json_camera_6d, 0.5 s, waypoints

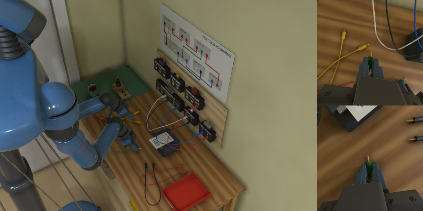R -129 235 1837, 42 64 64, 9 68 -73, 15. L -160 56 1872, 48 39 78, 54 57 -62, 10. Base. Camera 1437, 0 -73 -68
{"right": {"position": [-0.129, 0.235, 1.837], "rotation": [0.905, -0.362, -0.224, 0.090, 0.677, -0.731], "gripper": 0.015}, "left": {"position": [-0.160, 0.056, 1.872], "rotation": [0.686, -0.725, -0.062, 0.543, 0.568, -0.618], "gripper": 0.010}, "base": [0.000, 0.000, 0.000]}

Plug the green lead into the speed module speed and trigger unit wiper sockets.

{"right": {"position": [-0.129, 0.226, 1.830], "rotation": [0.903, -0.365, -0.226, 0.090, 0.677, -0.731], "gripper": 0.000}, "left": {"position": [-0.160, 0.045, 1.862], "rotation": [0.686, -0.725, -0.062, 0.543, 0.568, -0.618], "gripper": 0.000}, "base": [0.000, 0.000, 0.000]}
